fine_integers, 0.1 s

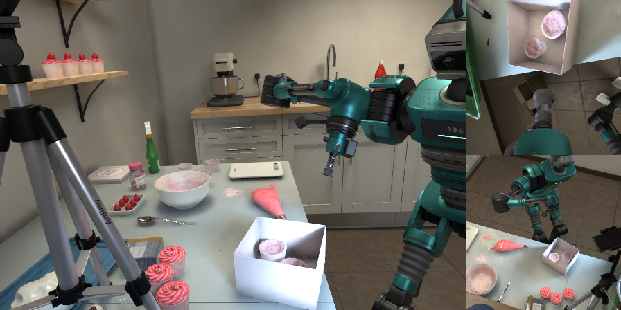R 380 -166 212, 52 4 -86, -64 -65 -41, 40. Camera 958 201 477, -61 -73 -30, -75 66 -7
38049,-16559,21183,-25540,11528,-6885,4000

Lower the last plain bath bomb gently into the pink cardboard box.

36929,-16608,21483,-25759,11630,-6445,4000
